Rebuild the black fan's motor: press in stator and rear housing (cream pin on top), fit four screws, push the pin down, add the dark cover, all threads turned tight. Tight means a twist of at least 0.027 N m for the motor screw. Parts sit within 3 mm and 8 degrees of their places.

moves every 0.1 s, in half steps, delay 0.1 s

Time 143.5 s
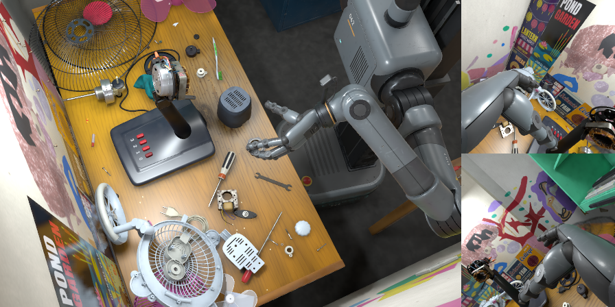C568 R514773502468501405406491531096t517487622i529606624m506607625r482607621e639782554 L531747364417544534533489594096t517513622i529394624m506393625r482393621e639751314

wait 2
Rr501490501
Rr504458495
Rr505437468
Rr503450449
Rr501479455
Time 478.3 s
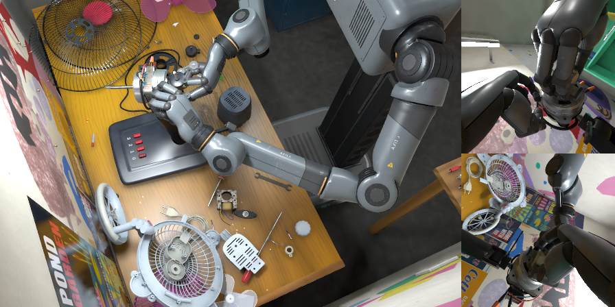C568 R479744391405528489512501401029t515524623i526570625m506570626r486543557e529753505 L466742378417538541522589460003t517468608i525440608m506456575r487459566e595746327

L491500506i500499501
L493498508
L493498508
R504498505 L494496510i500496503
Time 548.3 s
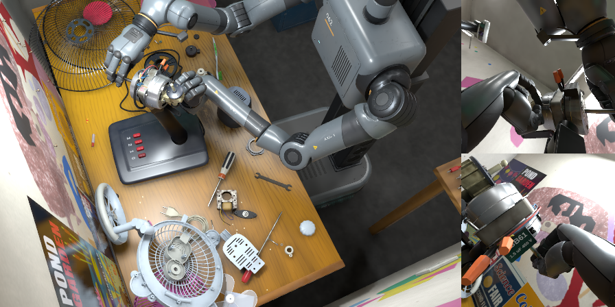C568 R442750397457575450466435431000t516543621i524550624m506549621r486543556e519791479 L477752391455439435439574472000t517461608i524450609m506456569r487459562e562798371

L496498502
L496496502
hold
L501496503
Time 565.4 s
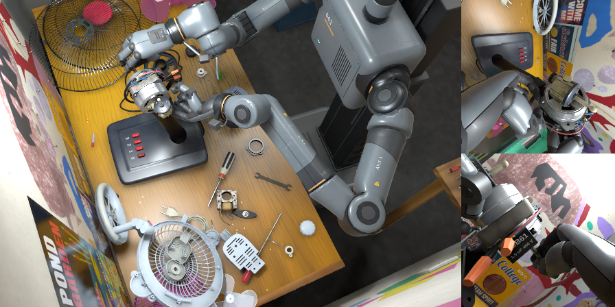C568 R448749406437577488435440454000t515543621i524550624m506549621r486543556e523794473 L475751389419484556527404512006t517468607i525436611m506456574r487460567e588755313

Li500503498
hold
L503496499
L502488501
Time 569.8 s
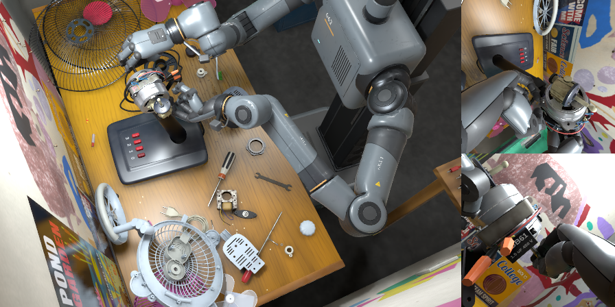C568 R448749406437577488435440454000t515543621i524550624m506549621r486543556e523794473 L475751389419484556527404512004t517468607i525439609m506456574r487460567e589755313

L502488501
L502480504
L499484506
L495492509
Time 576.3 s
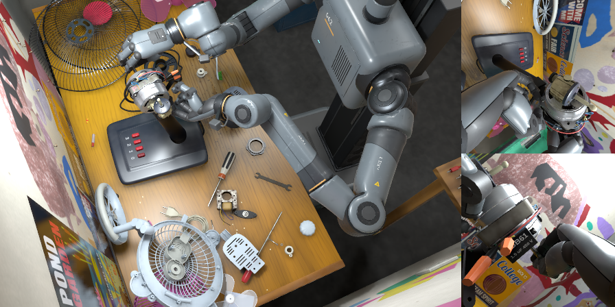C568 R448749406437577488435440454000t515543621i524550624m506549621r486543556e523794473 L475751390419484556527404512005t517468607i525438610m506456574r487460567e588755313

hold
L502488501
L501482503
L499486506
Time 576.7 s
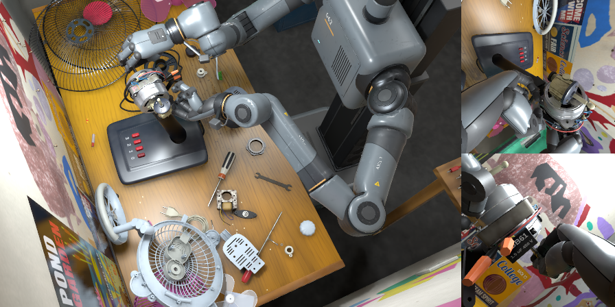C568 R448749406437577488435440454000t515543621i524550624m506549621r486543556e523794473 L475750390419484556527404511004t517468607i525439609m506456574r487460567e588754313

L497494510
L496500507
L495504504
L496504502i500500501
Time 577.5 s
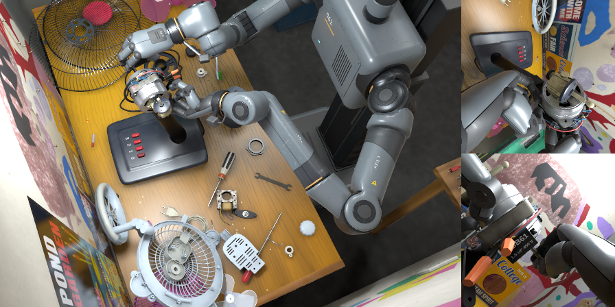C568 R448749406437577489435440455000t515543621i524550624m506549621r486543556e523794474 L473751391419484556527405512002t517468607i525443607m506456574r487460567e586755314

L498510499i500495504
L500506496i500494503
L506502494i500495503
L510496495
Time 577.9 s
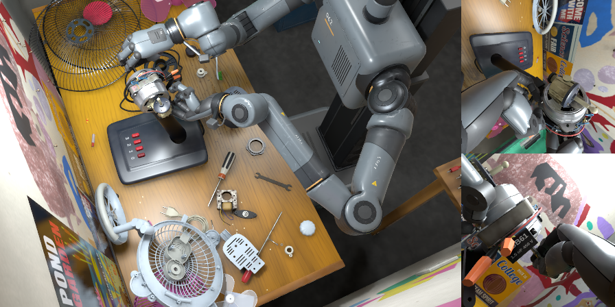C568 R448749406437577488435440455000t515543621i524550624m506549621r486543556e523794474 L473752390419484556527404512005t517468607i525438610m506456574r487460567e587756314

L513494498i500499500
Li500502498
L506498501
L503498499i500502499
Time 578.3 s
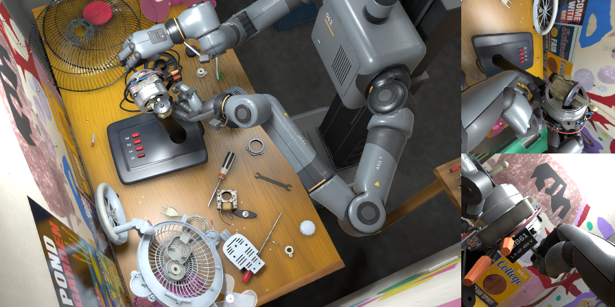C568 R448749406437577488435440454000t515543621i524550624m506549621r486543556e523794473 L475751390419484556527404511005t517468607i525438609m506456574r487460567e588755313

hold
hold
L502490501
L502482504
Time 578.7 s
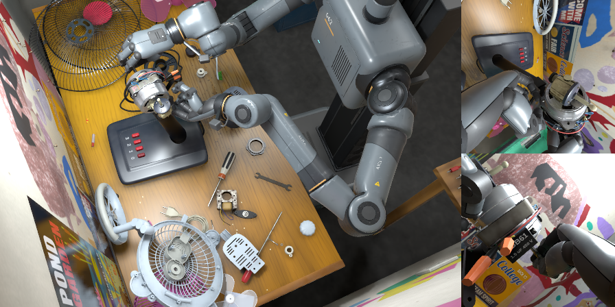C568 R448749406437577488435440454000t515543621i524550624m506549621r486543556e523794473 L475751390419484556527404511004t517468607i525439609m506456574r487460567e588755313

L500486507
L497494510
L493500508
L495502501
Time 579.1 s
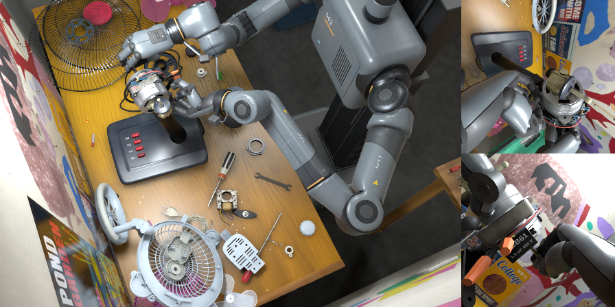C568 R448749406437577489435440455000t515543621i524550624m506549621r486543556e523794473 L474749391419484556527404512004t517468607i525440608m506456574r487460567e586754314

L496504500
L496506500
L496508500i500498502
L497510498i500497502
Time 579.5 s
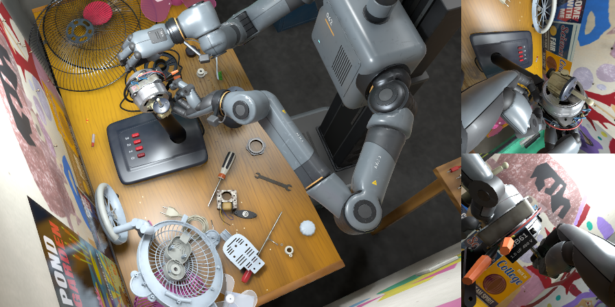C568 R448749406437577489435440455000t515543621i524550624m506549621r486543556e523794474 L473750391419484556527405512002t517468607i525442607m506456574r487460567e586755314

L497510498i500495503
L498510496
L503506495i500494503
L507502492i500495503
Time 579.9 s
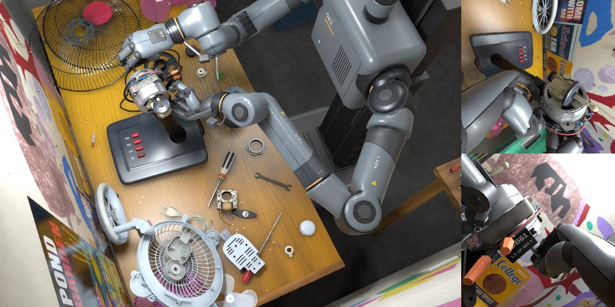C568 R448749406437577488435440455000t515543621i524550624m506549621r486543556e523794474 L473752390419484556527404512004t517468607i525439609m506456574r487460567e587755314

L510496495
L513492498i500501499
L511494502i500503498
hold
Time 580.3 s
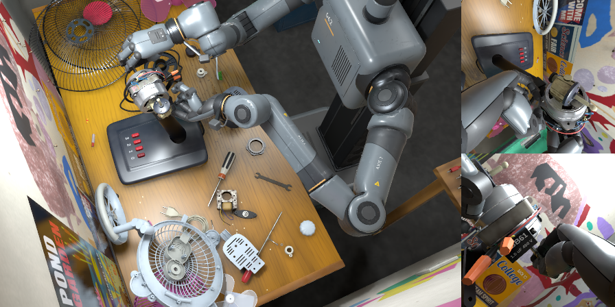C568 R448749406437577488435440454000t515543621i524550624m506549621r486543556e523794473 L475751390419484556527404511005t517468607i525438609m506456574r487460567e588755313

hold
hold
L501490498
L500482500
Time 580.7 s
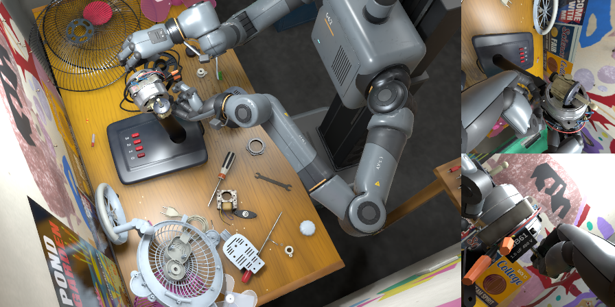C568 R448749406437577488435440454000t515543621i524550624m506549621r486543556e523794473 L475751390419484556527404511004t517468607i525439609m506456574r487460567e588754313

L499486506
L495496511
L495502509
L496502502
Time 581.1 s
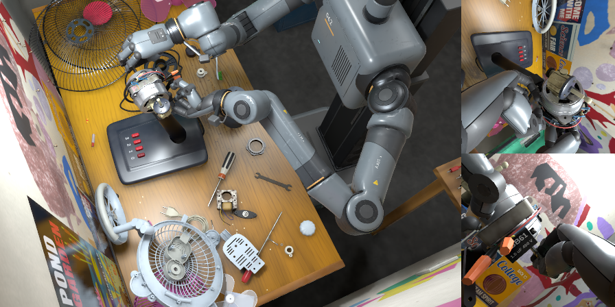C568 R448749406437577489435440455000t515543621i524550624m506549621r486543556e523794473 L474749391419484556527404512004t517468607i525440608m506456574r487460567e586754314

L496504500
L497504498
L497506498i500498502
L497508498i500497503
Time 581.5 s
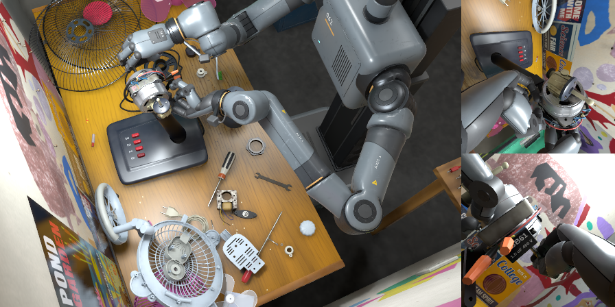C568 R448749406437577488435440455000t515543621i524550624m506549621r486543556e523794474 L473750391419484556527405512002t517468607i525442607m506456574r487460567e586754314

L497510498i500496503
L498510496i500494504
Rm500492495 L501508494
L507502492i500494503
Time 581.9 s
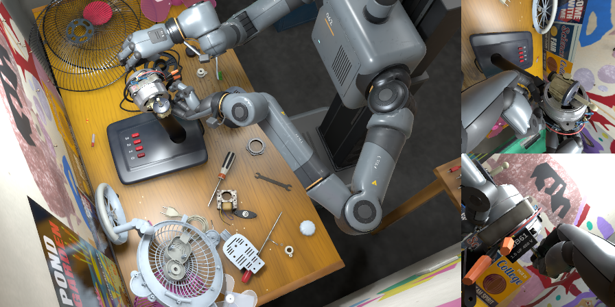C568 R448749406437577488435440455000t515543621i524550624m506549621r486543556e523794474 L473752390419484556527404512004t517468607i525440609m506456574r487460567e587755314

L510496495
L513494498i500499500
Li500502499
L504498500i500503498
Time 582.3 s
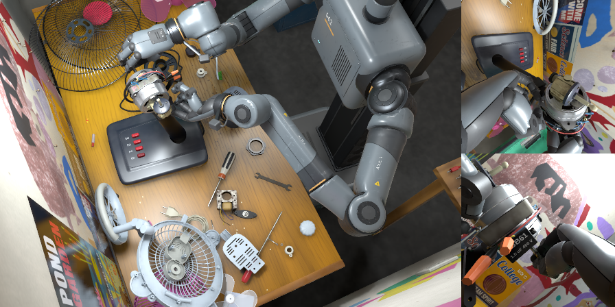C568 R448749406437577488435440454000t515543621i524550624m506549621r486543556e523794473 L475751390419484556527404511005t517468607i525437610m506456574r487460567e588754313

L503498499
hold
hold
L510498495507494500500
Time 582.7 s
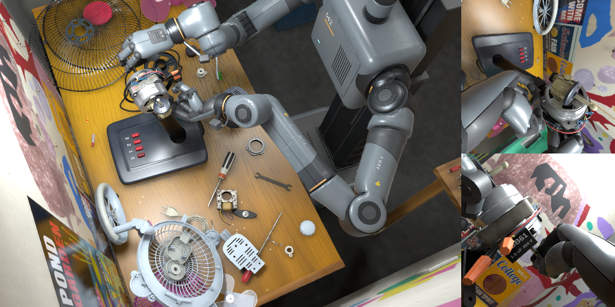C568 R448749406437577488435440454000t515543621i524550624m506549621r486543556e523794473 L475751390419484556527404511004t517468607i525439609m506456574r487460567e589754313

L516498489513488498500
L520500486514486499500e518522497
L519498488513486501500e514526499
L513500494e509516501
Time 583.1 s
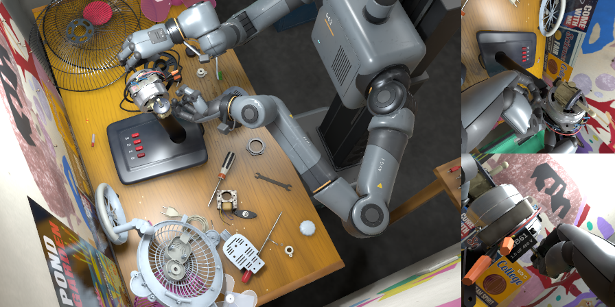C568 R448749406437577488435440454000t515543621i524550624m506549621r486543556e523794473 L478751387414479547526404505004t517468607i525439609m506456574r487460567e592758313

L505498499503498499500e502506501
Le500502500
hold
hold
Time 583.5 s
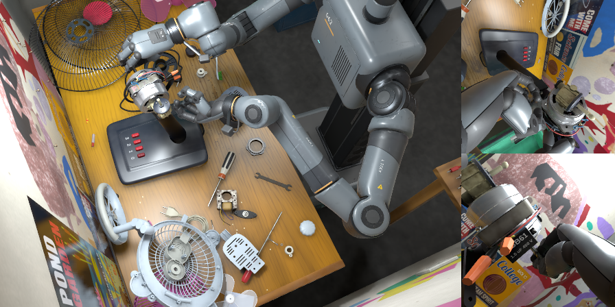C568 R448749406437577488435440454000t515543621i524550624m506549621r486543556e523794473 L479751387414479546525403504004t517468607i525439609m506456574r487460567e592759313

hold
Li500503501
hold
hold
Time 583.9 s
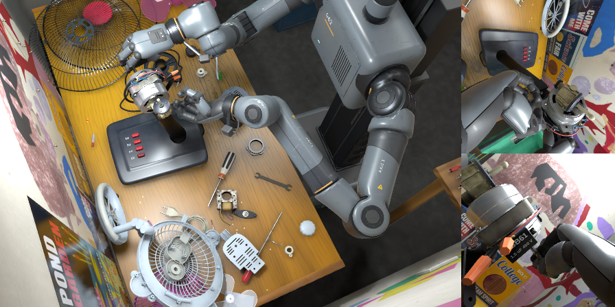C568 R448749406437577488435440454000t515543621i524550624m506549621r486543556e523794473 L479751386414479546525403504003t517468607i525441610m506456574r487460567e592759313

Li500503500
hold
Li500503500
Li500503500
hold
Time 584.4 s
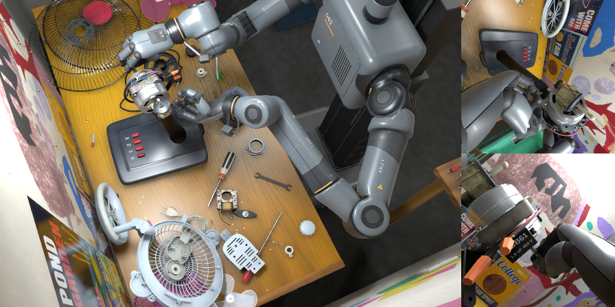C568 R448749406437577488435440454000t515543621i524550624m506549621r486543556e523794473 L479751386414479546525403504001t517468607i525445610m506456574r487460567e592759313

Li500503500
Li500503500
hold
Li500503500
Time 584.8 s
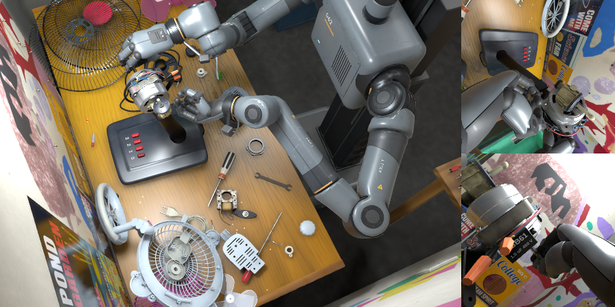C568 R448749406437577488435440454000t515543621i524550624m506549621r486543556e523794473 L479751386414479546525403504000t517468607i524449610m506456574r487460567e592759313

Li500503500
Li500495503
Li500495503
Li500495503
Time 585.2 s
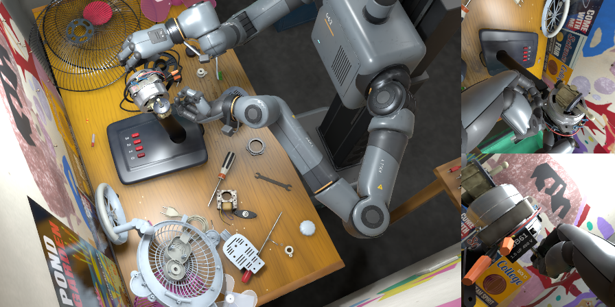C568 R448749406437577488435440454000t515543621i524550624m506549621r486543556e523794473 L479751386414479546525403504000t517468607i524446612m506456574r487460567e592759313

Li500495502
Li500495502
Li500495502
Li500495502
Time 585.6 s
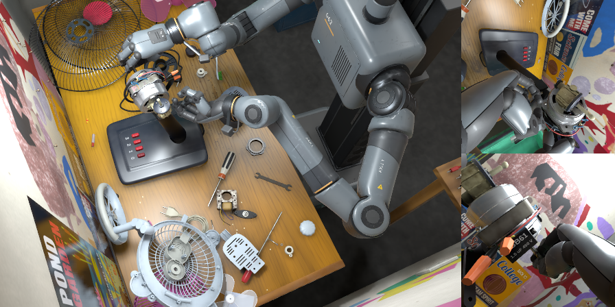C568 R448749406437577488435440454000t515543621i524550624m506549621r486543556e523794473 L479751386414479546525403504003t517468607i525441615m506456574r487460567e592759313

Li500495502
Li500495502
Li500495502
Li500495502
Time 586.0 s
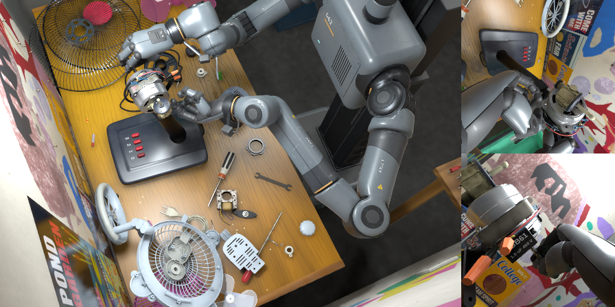C568 R448749406437577488435440454000t515543621i524550624m506549621r486543556e523794473 L479751386414479546525403504006t517468607i525434618m506456574r487460567e592759313

Li500495501
Li500503501
Li500503501
hold
